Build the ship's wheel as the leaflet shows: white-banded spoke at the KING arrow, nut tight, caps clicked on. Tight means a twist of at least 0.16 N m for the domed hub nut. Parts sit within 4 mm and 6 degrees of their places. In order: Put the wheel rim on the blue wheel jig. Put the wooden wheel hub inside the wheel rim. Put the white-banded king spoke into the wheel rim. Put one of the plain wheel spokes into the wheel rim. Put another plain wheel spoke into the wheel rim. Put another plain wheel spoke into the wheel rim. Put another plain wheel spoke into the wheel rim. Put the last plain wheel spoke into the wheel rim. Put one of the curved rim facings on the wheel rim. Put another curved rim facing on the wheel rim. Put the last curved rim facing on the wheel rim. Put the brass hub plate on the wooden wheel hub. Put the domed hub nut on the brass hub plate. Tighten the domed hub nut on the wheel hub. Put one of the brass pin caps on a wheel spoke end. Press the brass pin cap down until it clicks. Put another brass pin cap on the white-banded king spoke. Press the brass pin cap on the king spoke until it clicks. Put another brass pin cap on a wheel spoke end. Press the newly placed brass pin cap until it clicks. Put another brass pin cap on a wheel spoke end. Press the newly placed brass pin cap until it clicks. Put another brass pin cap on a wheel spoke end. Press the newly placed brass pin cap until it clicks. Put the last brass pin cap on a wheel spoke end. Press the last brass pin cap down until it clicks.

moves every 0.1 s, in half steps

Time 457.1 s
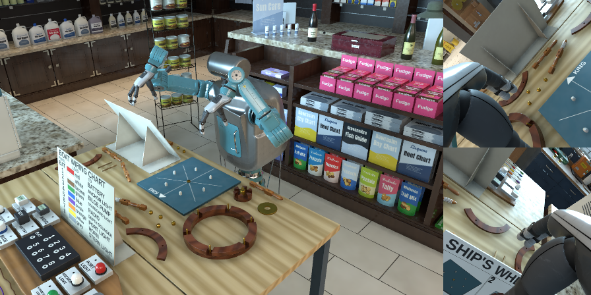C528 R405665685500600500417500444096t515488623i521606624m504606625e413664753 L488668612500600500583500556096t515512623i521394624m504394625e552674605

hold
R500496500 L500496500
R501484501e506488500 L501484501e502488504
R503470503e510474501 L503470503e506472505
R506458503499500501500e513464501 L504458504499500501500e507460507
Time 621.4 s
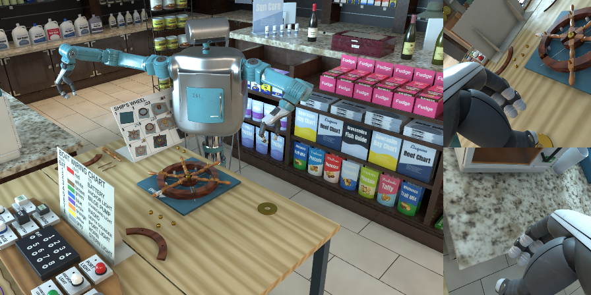C528 R301673732534594492408535519032t515523624i521570625m504570625e348641787 L545683610500600500592500540030t515476624i521431625m504430625e588657681

E367515
E351517
E343518
E344518
E354517
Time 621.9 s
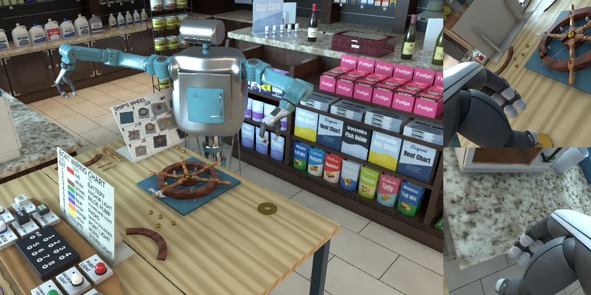C528 R301673732534594492408535519032t515523624i521570625m504570625e348641787 L545683610500600500592500540030t515476624i521431625m504430625e588657681

E373515
E398512
E428508
hold
hold
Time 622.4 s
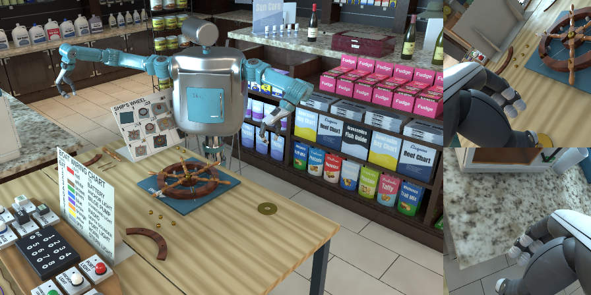C528 R301673732534594492408535519032t515523624i521570625m504570625e348641787 L545683610500600500592500540030t515476624i521431625m504430625e588657681

hold
hold
hold
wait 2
B499501500
B491506500
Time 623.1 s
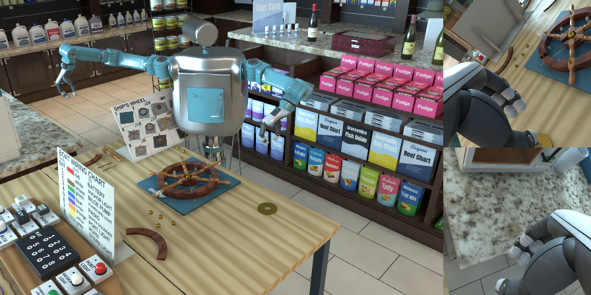C528 R301673732534594492408535519032t515523624i521570625m504570625e349641788 L545683610500600500592500540030t515476624i521431625m504430625e588657681

B478514500
B465522500
B457528499
B455530499
B458528499
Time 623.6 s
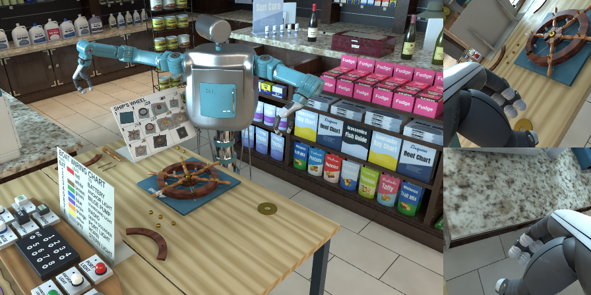C528 R319672751534594492408535519032t515523624i521570625m504570625e364641804 L563682628500600500592500540030t515476624i521431625m504430625e603657697

B465522500
B476515500
B490506500
B494497506
B487489518
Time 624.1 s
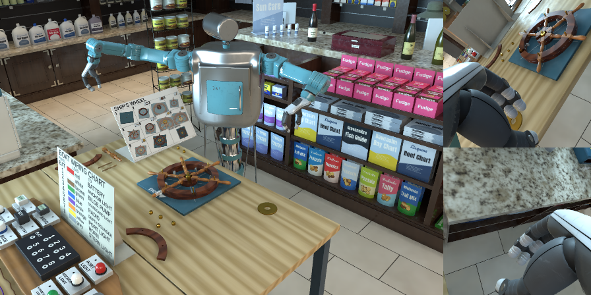C528 R325673756534594493408535518032t515523624i521570625m504570625e373640813 L571683637500600500591500541030t515476624i521431625m504430625e613657708

B475482531
B464476542
B455471550
B451468556
B450467559
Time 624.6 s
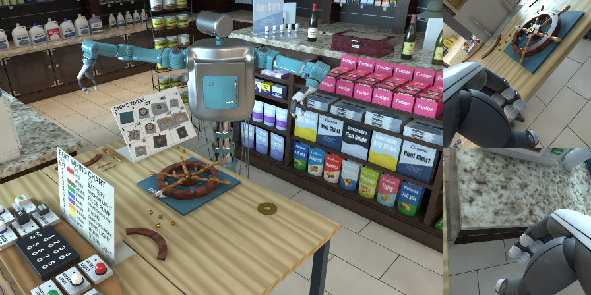C528 R323672750535594498406535503032t515523624i521570625m504570625e361641813 L584683671500600500583500555030t515476624i521431625m504430625e614657749

B451467558
B454469554
B460473547
B468479537
B479486525
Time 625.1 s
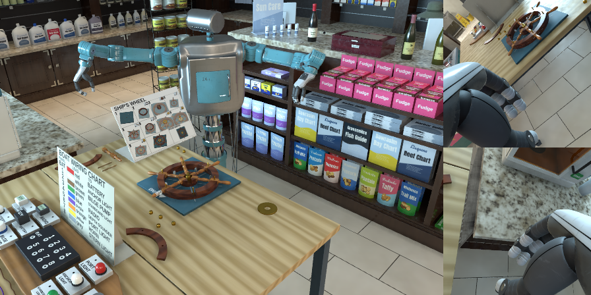C528 R321673742535594505408535484032t515523624i521570625m504570625e346641810 L593682717500600499571500571030t515476624i521431625m504430625e608657796

B490494512
B497496506
B495489509
B490477518
B485466528
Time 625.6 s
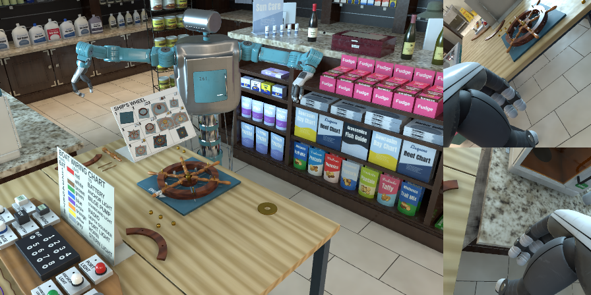C528 R319672736534594507408535480032t515523624i521570625m504570625e340641807 L592683726500600500567500574030t515476624i521431625m504430625e602657806

B481457536
B478450541
B476445545
B475443548
B475442549
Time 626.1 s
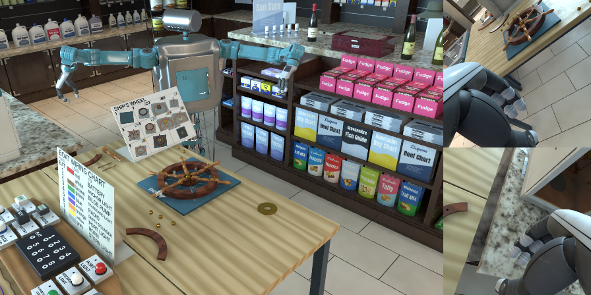C528 R306673717533594513413535464032t515523624i521570625m504570625e317641791 L577682753500600500553500585030t515476624i521431625m504430625e576657833

B476443547
B477446544
B479452540
B482460534
B486469527
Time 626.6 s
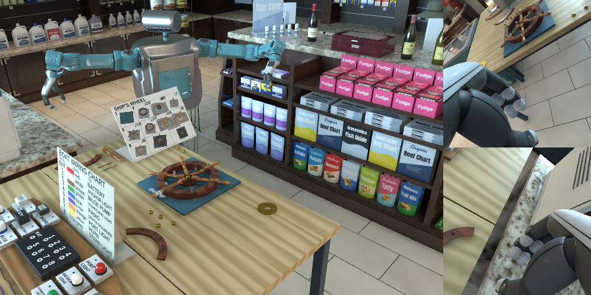C528 R298673699531594517419535452032t515523624i521570625m504570625e296641772 L560682773501600500541500591030t515476624i521431625m504430625e545657855

B491479519
B496489509
hold
hold
hold
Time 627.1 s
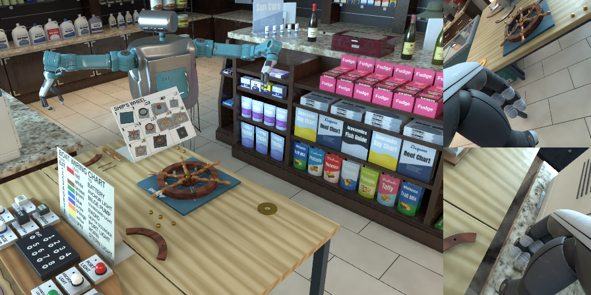C528 R297672694530594518421535450032t515523624i521570625m504570625e292641767 L557683778500600500537500593030t515476624i521431625m504430625e538657858

hold
hold
hold
hold
hold
Re499490504
